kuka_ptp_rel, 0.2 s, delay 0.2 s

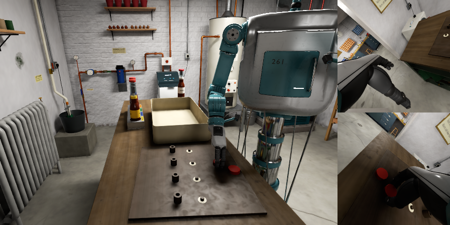R joints -2 13 -7 106 13 -63 -1, 415 -225 25, 0 0 -100, 98 19 0, 35, tips 15 23 124, 24 74 125, 6 73 125. L joints 64 38 -68 125 38 -97 73, 436 129 260, 0 0 -100, -100 0 0, 96, tips 15 12 123, 21 -106 124, 4 -106 125. Torso joints 473. Base. Camera 1066 -166 453, -87 -35 -34, -37 93 -1

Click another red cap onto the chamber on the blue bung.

R: PTP_REL {A1 -2.02, A2 2.33, A3 3.98, A4 5.52, A5 1.76, A6 -4.05, A7 1.67}
R: GRIP(20.3)
R: SET_middle({middle_x -0.4, middle_y -1.0, middle_z -0.5})
